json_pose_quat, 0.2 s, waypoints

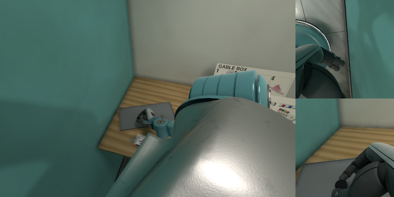R 342 -391 63, 68 21 -70, 30 -95 0, 7, tips 15 31 124, 15 62 125, 7 44 63. L 220 240 -21, 80 -56 -24, 21 -11 97, 96, tips 15 12 123, 21 -106 124, 4 -106 125. Base. Head -58 48. Camera 77 -67 695, 36 -57 -74, -85 -53 0
{"right": {"position": [0.342, -0.391, 0.063], "rotation": [0.058, -0.913, -0.140, -0.380], "gripper": 0.007, "thumb": [0.015, 0.031, 0.124], "index": [0.015, 0.062, 0.125], "middle": [0.007, 0.044, 0.063]}, "left": {"position": [0.220, 0.240, -0.021], "rotation": [0.552, 0.693, 0.372, 0.279], "gripper": 0.096, "thumb": [0.015, 0.012, 0.123], "index": [0.021, -0.106, 0.124], "middle": [0.004, -0.106, 0.125]}, "base": [0.000, 0.000, 0.000], "head": [-1.012, 0.836]}

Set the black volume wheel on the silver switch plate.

{"right": {"position": [0.289, -0.372, 0.067], "rotation": [0.055, -0.913, -0.140, -0.378], "gripper": 0.000, "thumb": [0.015, 0.041, 0.121], "index": [0.017, 0.053, 0.123]}, "left": {"position": [0.221, 0.240, -0.021], "rotation": [0.554, 0.692, 0.368, 0.280]}, "head": [-1.009, 0.836]}
